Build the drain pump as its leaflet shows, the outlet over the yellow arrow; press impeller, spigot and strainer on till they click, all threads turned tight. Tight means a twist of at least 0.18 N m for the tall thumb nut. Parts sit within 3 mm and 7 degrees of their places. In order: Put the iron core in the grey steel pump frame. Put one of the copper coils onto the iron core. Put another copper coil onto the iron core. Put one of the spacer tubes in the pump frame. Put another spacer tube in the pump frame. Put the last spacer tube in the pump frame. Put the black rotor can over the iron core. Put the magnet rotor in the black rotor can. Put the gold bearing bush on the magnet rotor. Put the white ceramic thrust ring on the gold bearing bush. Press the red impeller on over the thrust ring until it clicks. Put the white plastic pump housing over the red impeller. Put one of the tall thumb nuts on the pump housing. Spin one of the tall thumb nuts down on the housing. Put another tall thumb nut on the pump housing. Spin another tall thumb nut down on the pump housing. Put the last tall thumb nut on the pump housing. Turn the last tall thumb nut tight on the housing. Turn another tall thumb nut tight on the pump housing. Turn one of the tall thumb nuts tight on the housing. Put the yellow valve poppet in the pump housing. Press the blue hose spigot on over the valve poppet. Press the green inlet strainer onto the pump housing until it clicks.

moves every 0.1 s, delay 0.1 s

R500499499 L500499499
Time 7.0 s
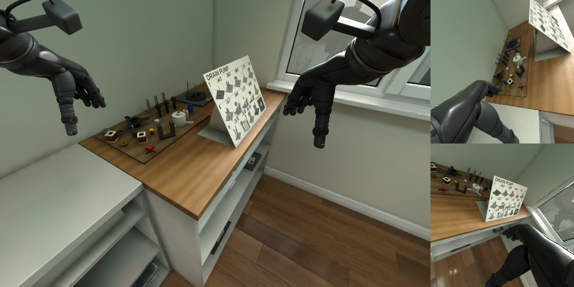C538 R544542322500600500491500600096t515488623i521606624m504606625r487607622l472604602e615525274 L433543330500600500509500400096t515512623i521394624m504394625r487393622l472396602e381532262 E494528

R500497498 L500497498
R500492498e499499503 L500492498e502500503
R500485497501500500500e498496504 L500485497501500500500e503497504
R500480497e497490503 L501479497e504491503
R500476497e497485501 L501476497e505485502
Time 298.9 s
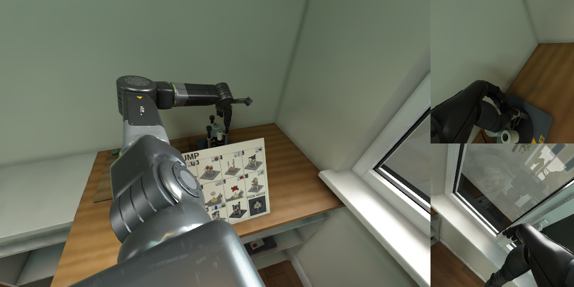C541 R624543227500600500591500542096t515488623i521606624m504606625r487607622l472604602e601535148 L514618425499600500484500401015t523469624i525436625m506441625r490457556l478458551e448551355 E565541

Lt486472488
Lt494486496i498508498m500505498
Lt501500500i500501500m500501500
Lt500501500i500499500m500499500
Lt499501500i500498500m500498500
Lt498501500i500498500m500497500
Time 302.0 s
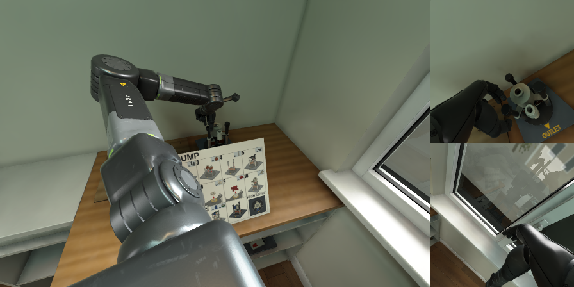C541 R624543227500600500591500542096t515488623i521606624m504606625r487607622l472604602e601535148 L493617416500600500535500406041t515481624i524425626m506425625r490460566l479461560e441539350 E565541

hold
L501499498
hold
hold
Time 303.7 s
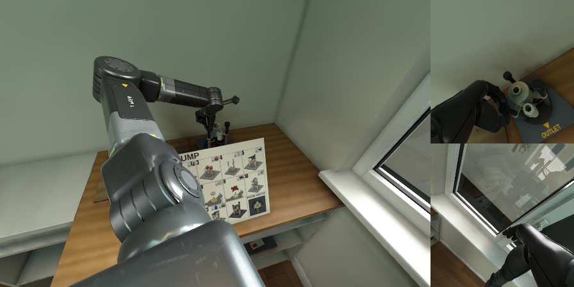C541 R624543227500600500591500542096t515488623i521606624m504606625r487607622l472604602e601535148 L493618415500600500535500406019t515470624i524435625m506436625r490460565l479461559e441539350 E565541

Lt503474490i498514495m499513494r500500497l501500497
L500499499500506500500t502481494i499511497m499510496r500500497
L500498500500518500500t502482494r500500497l501499497
L500498499500527500500r500500497
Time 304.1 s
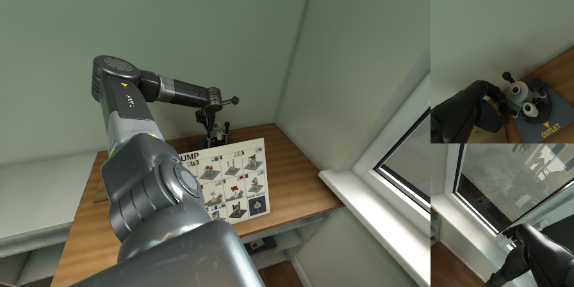C541 R624543227500600500591500542096t515488623i521606624m504606625r487607622l472604602e601535148 L493618416500600500525500403018t515469624i524436625m505437625r490460562l479461556e440537349 E565541

L500498499500531500500i498510497r500500497l500500498
L500498499500532500500r500500497l500500498
L500499499500532500500t502480493i498511496l500500498
L500499499500531500500t502477492i498512496m500511496r499499498l500499498
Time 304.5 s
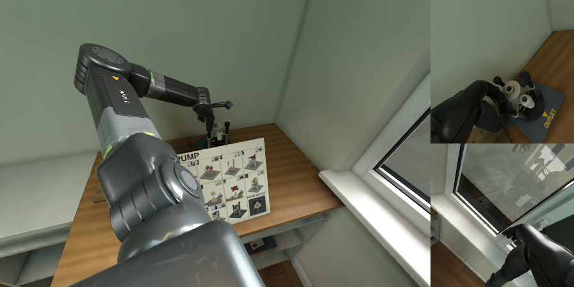C541 R624543227500600500591500542096t515488623i521606624m504606625r487607622l472604602e601535148 L493618416500600500488500401018t515469624i524436625m505437625r491460559l479460553e438532346 E565541

L500499499500529500500t502479493m500510496
L500498499500527500500t502478492m500511496l500499499e496500497
L500498500501526500500t502475490i498514495m500512495r500499499
L500498500501526500500t501478492i498513496m500511496l500499499e484524497
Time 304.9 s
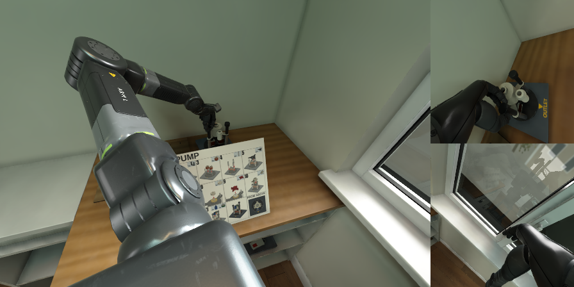C541 R624543227500600500591500542096t515488623i521606624m504606625r487607622l472604602e601535148 L492618416500600500448500415017t516469624i524436625m505438625r490459557l479459552e435530344 E565541

L500498499500527500500t501480493i499511496m500509496r500498499
L501498499500529500500t501478492i498513496m500510496
L501499499500531500500t501474490i498515495m500512495
L501498499500532500500t501477491i498513496m500511495
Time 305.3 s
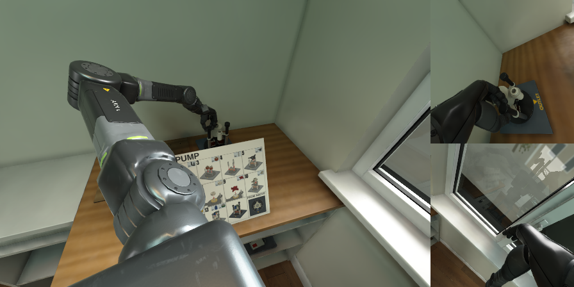C541 R624543227500600500591500542096t515488623i521606624m504606625r487607622l472604602e601535148 L493619416500600500420500440017t516469624i524436625m505437625r490458556l478458551e431542344 E565541

L501498499500532500500t500480493i498511496m500509496
L501498499500533500500t500482494i498510497
L501498499501533500500m500508497
L501498499501533500500i499511497
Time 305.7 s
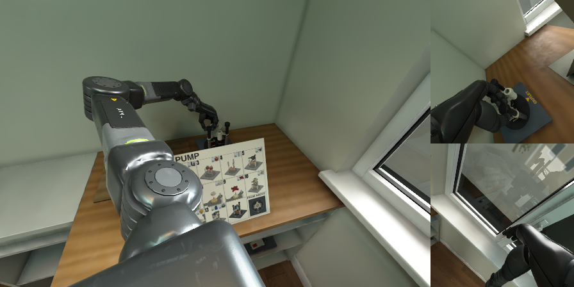C541 R624543227500600500591500542096t515488623i521606624m504606625r487607622l472604602e601535148 L493619416500600500402500480018t516469624i523436625m505437625r490458556l478458551e435550348 E565541

L501498499500532500500
L501498499500532500500t500480493m500509496
L501498499500532500500
L501498499500532500500
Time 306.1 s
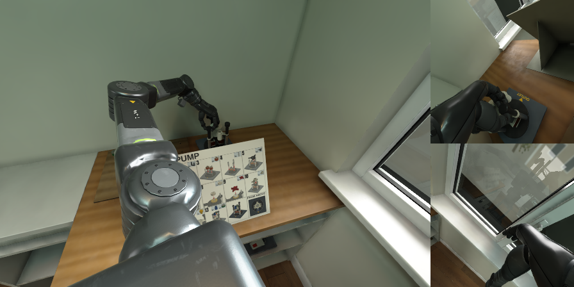C541 R624543227500600500591500542096t515488623i521606624m504606625r487607622l472604602e601535148 L493619416501600500403501524018t515469624i524436625m506437625r490458556l478458551e446554354 E565541

L501498499500532501500t501478492i498512496m500511495
L501499499500532501500t501475490i497514495m500512494
L501498499500525501500t501474490
L501498498500513500500
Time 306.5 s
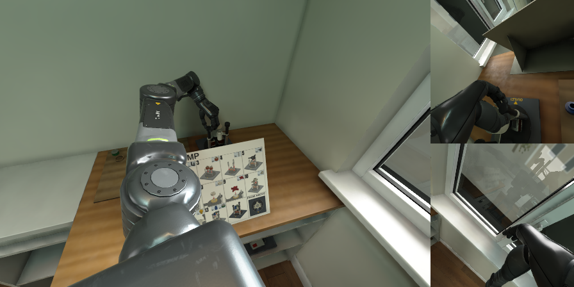C541 R624543227500600500591500542096t515488623i521606624m504606625r487607622l472604602e601535148 L493619416501600500420501561017t515469624i524436625m506438625r490458556l478458551e463559360 E565541

hold
hold
hold
hold
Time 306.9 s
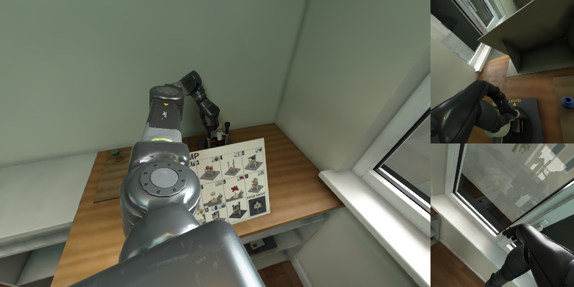C541 R624543227500600500591500542096t515488623i521606624m504606625r487607622l472604602e601535148 L493619416501600500423501563017t515469624i523437625m506438625r490458556l478458551e465559360 E565541

Lt501477492i499512496m500510496
Lt500490497i499505498m500504498
Lt500501500i500499500m500499500
Lt500501500m500499500
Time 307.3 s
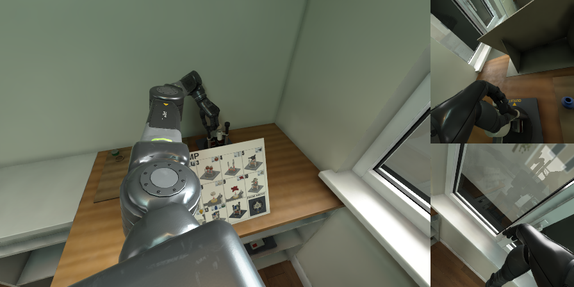C541 R624543227500600500591500542096t515488623i521606624m504606625r487607622l472604602e601535148 L493619416501600500423501563019t515471624i524436625m506437625r490458556l478458551e465559360 E565541

Lt500501500i500498500m500498500
Lt500501500i500498500m500498500
Lt500504500i500495500m500496500
Lt500510500i500491500m500491500r500502503l500501501
Lt500509500i500493500r500502506l501502505
Lt500505500m500494500r500502505l500502504
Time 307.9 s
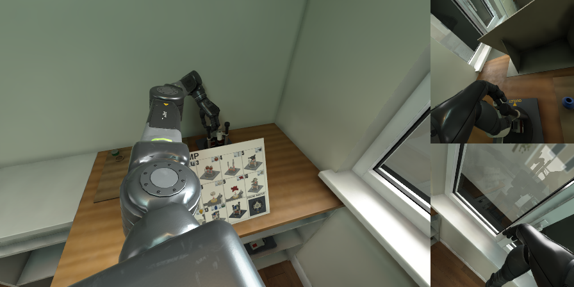C541 R624544227500600500591500542096t515488623i521606624m504606625r487607622l472604602e601535148 L493618416501600500423501563038t515480625i524427625m506428625r490459559l478459553e465559361 E565541

Ll501502504
Lr500500502l501502503
Lr500500502
L500499499501487501500r500500502l500500502
L500499499501471501500r500500502
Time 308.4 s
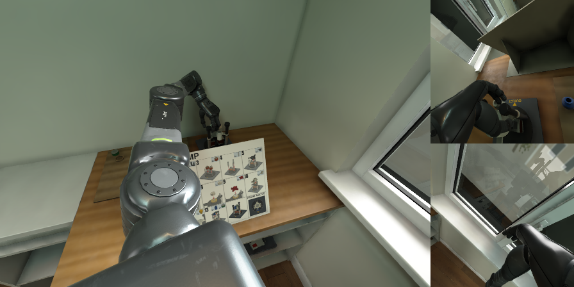C541 R624543227500600500591500542096t515488623i521606624m504606625r487607622l472604602e601535148 L493619416500600500422501562040t515481625i524426625m506426625r490460563l479462557e462559360 E565541

L498497498500459500500r500500502
L498497497500453499500r500500502l500499501
L499497497500450499500
L500498498500448499500
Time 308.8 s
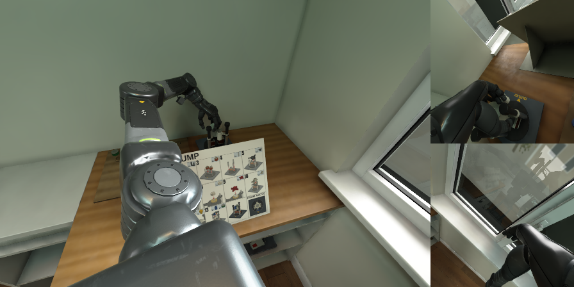C541 R624543227500600500591500542096t515488623i521606624m504606625r487607622l472604602e601535148 L493619416499600500401499512040t515481625i524426625m506426625r490460565l479461559e441551352 E565541

L501498499501450499500
L501498499501455499500e478477481
L501498499501459500500
L501498499501466500500
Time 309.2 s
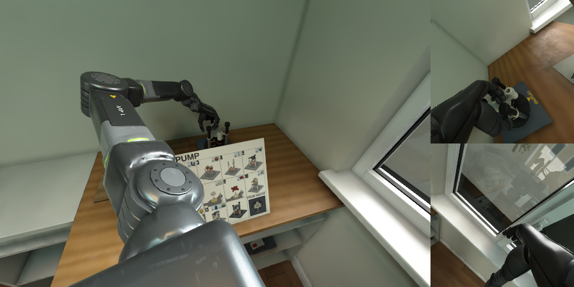C541 R624543227500600500591500542096t515488623i521606624m504606625r487607622l472604602e601535148 L492619416499600500410499456040t515481625i524426625m506426625r490460566l479461559e432544346 E565541

L502498499501471499500
L502498499500475499500
L501498498500475499500
L501499498500475500500e516478503
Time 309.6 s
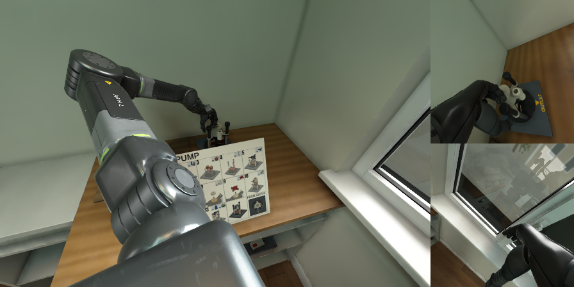C541 R624543227500600500591500542096t515488623i521606624m504606625r487607622l472604602e601535148 L492618416500600500440500420040t515481625i524426625m506426625r490460566l479461559e436530344 E565541

L502500498499475500500e507493502
L502499499500475500500e497509502
L501498500500474500500
L500498500501479500500
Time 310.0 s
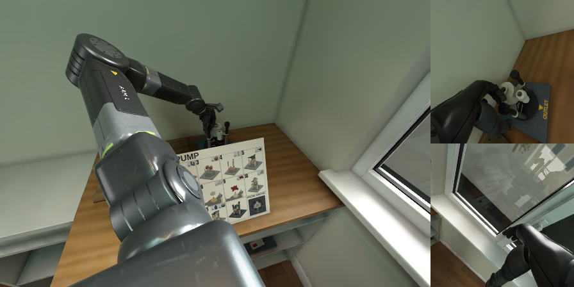C541 R624543227500600500591500542096t515488623i521606624m504606625r487607622l472604602e601535148 L493618415500600499465499406040t515481625i524426625m506426625r490460566l479461559e437529345 E565541

L500499500501488500500e498507501
hold
hold
hold
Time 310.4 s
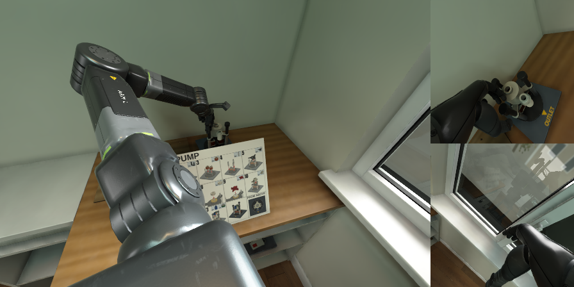C541 R624543227500600500591500542096t515488623i521606624m504606625r487607622l472604602e601535148 L493618416500600500484500401040t515481625i524426625m506426625r490460566l479461559e437532345 E565541

Lt500497500i500503500m500502500
Lt500494500i500505500m500505500
Li500505500
Lt500495500i500505500m500505500
Lt500496500i500505500m500505500
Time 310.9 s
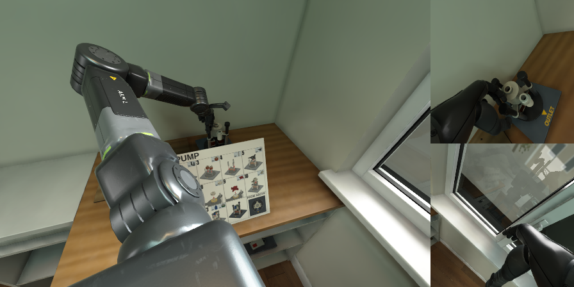C541 R624543227500600500591500542096t515488623i521606624m504606625r487607622l472604602e601535148 L493618416500600500484500401030t515476625i524431625m506430625r490460566l479461559e437532346 E565541

Lt500496500i500505500m500505500
Lt500495500i500505500m500505500
Lt500495500i500503500m500505500
Lt500498500i500500499m501500500
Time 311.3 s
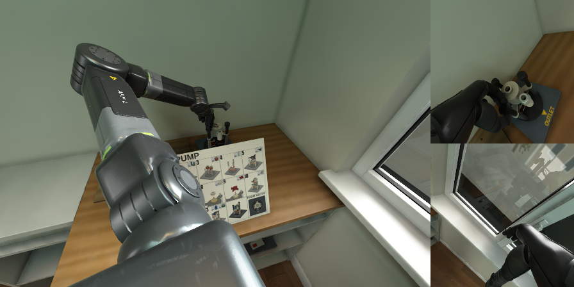C541 R624543227500600500591500542096t515488623i521606624m504606625r487607622l472604602e601535148 L493618416500600500484500401021t515472625i524436626m506435625r490460566l479461559e437532346 E565541

Lt500489497i499506498m500505498r500500499
Lt502478492i498512496m500510495r500500497l501500497
hold
L500498499500502500500t502479493i498513497m499511496r500500497
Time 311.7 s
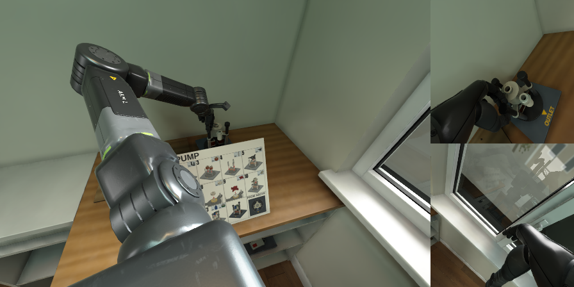C541 R624543227500600500591500542096t515488623i521606624m504606625r487607622l472604602e601535148 L493618416500600500484500401018t516469624i524436625m506436625r490460564l479461558e437532346 E565541

L500499499500512500500r500500497l501500498
L500499499499522500500l500500498
L500499499499527500500i498512496m500510496r500500497l500500498
L500499499500526500500t502476491i498514495m500511495r500500497l500500498
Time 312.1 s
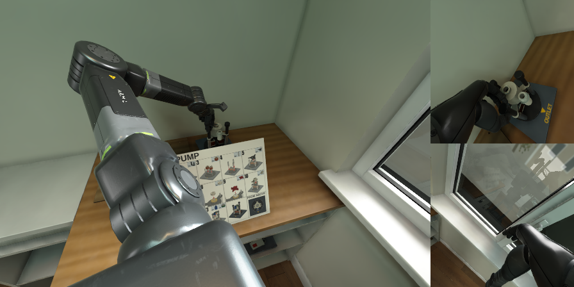C541 R624543227500600500591500542096t515488623i521606624m504606625r487607622l472604602e601535148 L493618416500600499465499406017t516469624i524437626m505437625r490460561l479461555e436530345 E565541

L499499499501526500500t502473489i498515494m500513494l500499498e490512497
L499498500501526500500t502470488i497516494m500514494r500499498l500499498
L500498500500528500500i497516494
L500498500500529500500t502471488r500499499l500499499
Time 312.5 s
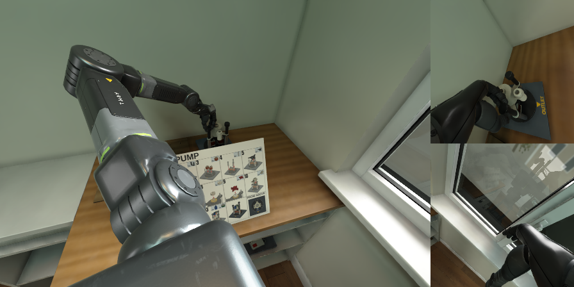C541 R624543227500600500591500542096t515488623i521606624m504606625r487607622l472604602e601535148 L492618416500600500435500424017t516469624i524437625m506438625r490460558l479460552e432537344 E565541

L500499499500531500500m500513494r499499499l500499499
L500499499500531500500
L501498499500531501500
L501498499500532501500r500499499l500499499
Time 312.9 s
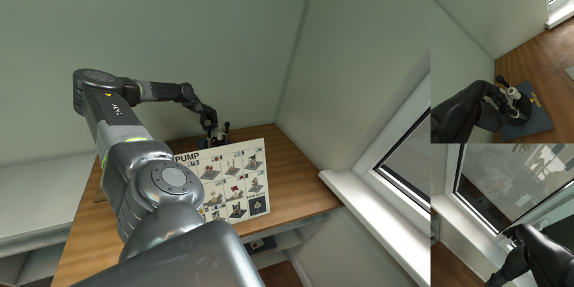C541 R624543227500600500591500542096t515488623i521606624m504606625r487607622l472604602e601535148 L493618416500600500413500451017t517469624i524437625m506438625r490459557l478459551e431545345 E565541

L501498499500532500500
L501498499500531499500
L501498499501531500500
L501498498501531500500t499471487r500499500
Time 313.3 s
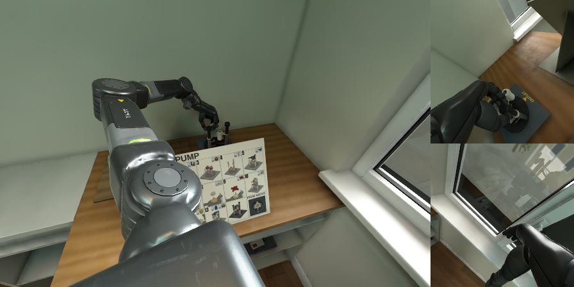C541 R624543227500600500591500542096t515488623i521606624m504606625r487607622l472604602e601535148 L493618416500600500400500497017t518469624i524437625m506438625r490458556l478458551e440552351 E565541

L501498498500531500500
L500498498500531500500
L500498498500528501500t496471488
L500498498500521501500
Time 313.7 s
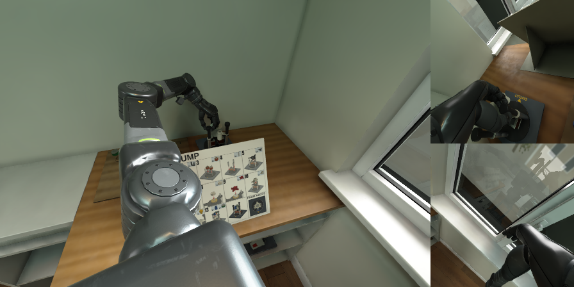C541 R624543226500600500591500542096t515488623i521606624m504606625r487607622l472604602e601535147 L493618416501600500407501538016t520469624i523436625m506439625r490457556l478458551e452556357 E565541

L500498498500515501500
L500498498500511500500
L499498498500500500500t493471488m500511495
hold
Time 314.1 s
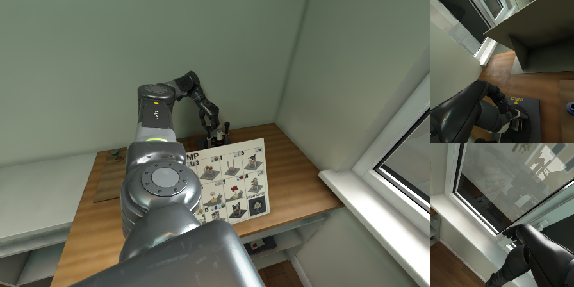C541 R624543226500600500591500542096t515488623i521606624m504606625r487607622l472604602e601535148 L493618416500600500416501554016t521469624i523437625m506439625r490457556l478458551e458558359 E565541

L499498498
hold
hold
L500498498500506500500t492471487
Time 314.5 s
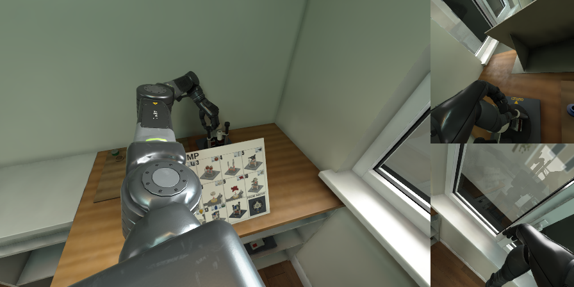C541 R624543227500600500591500542096t515488623i521606624m504606625r487607622l472604602e601535148 L493618416500600500414500550017t520469624i523437625m506439625r490457556l478458551e457558359 E565541

L500498498501512500500
L500499498501515501500
L500498498500496500500
Lt491471488
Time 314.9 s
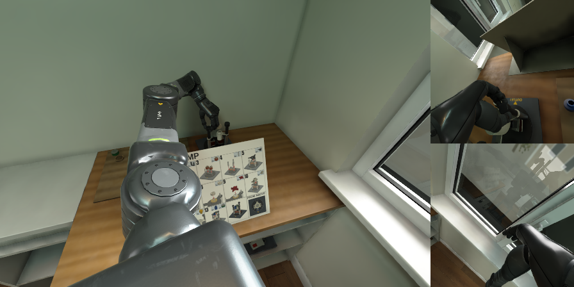C541 R624543227500600500591500542096t515488623i521606624m504606625r487607622l472604602e601535148 L493618416500600500421500561017t520469624i523437625m506439625r490457556l478458551e461559360 E565541

hold
L500498499500500500500
hold
Lt495484494i499509497m500507497
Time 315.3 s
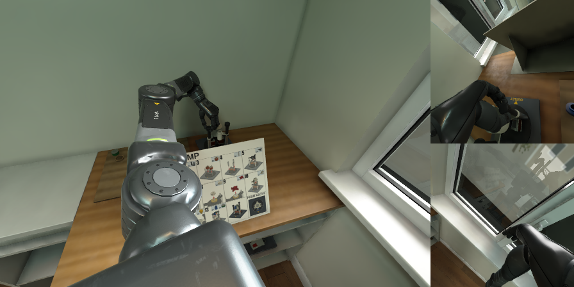C541 R624543227500600500591500542096t515488623i521606624m504606625r487607622l472604602e601535148 L493618416500600500415501552017t517469624i523437625m506438625r490457556l478458551e459558359 E565541

Lt499498500i500501500m500501500
Lt500501500i500499500m500499500
Lt499501500i500499500m500498500
Lt499501500i500498500m500498500
Lt499502500i500498500m500497500
Lt498508500i499492500m500492500r500502502l500501501
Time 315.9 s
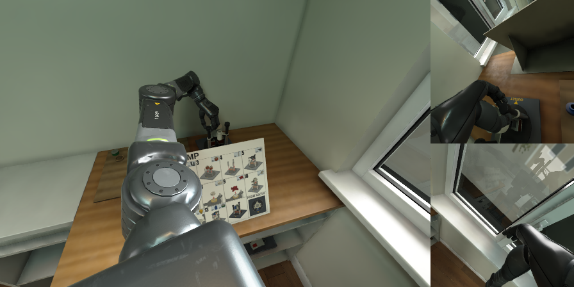C541 R624543227500600500591500542096t515488623i521606624m504606625r487607622l472604602e601535148 L493618416500600500415500553022t518472625i524434626m506435625r490457556l478458551e459558359 E565541

Lt498508500i500493500m500492500r500501504l501502505
Lt498506500l500502504
Lr500501506l501502506
Lr500501505
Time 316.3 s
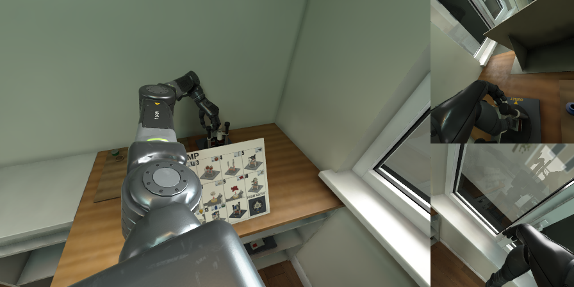C541 R624543227500600500591500542096t515488623i521606624m504606625r487607622l472604602e601535148 L493618416500600500415500553038t516480625i524427626m506427625r490458560l478460555e459558359 E565541

Lt499500500r500501505l501501504
L500491498r500500502
L499474498r500500502
L491467493500497500500r500500501
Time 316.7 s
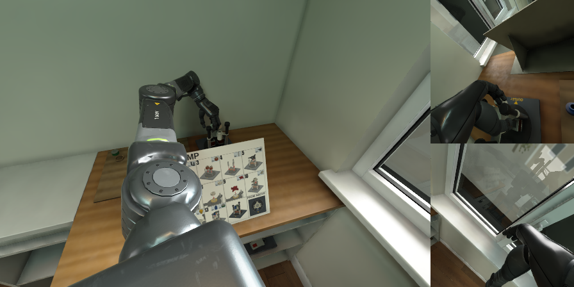C541 R624543227500600500591500542096t515488623i521606624m504606625r487607622l472604602e601535148 L493616416500600500415500553038t515480625i524427626m506427625r490460565l479461559e457557359 E565541

L476479482500491500500
L463497472500487500500
L456509466500484500500e436483463
L454515464500483500500e443485461
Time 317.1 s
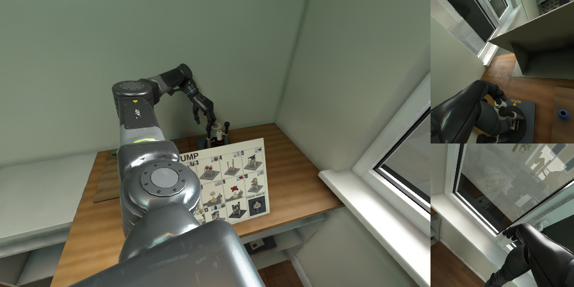C541 R624543227500600500591500542096t515488623i521606624m504606625r487607622l472604602e601535148 L483610409500600500409500542038t515480625i524426626m506427625r490460566l479461559e436551349 E565541

L455517464500483499500e449489458
L455517465500484500500
L456517466500484500500
L454518468499485500500
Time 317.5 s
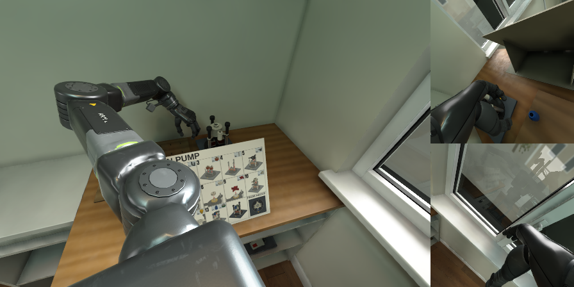C541 R624543227500600500591500542096t515488623i521606624m504606625r487607622l472604602e601535148 L465618396500600501402500521038t515480625i524426626m506427625r490460566l479461559e418547332 E565541

L452517472499486500500
L451517477500490500500
L449518482500495500500
L448518487e492511487
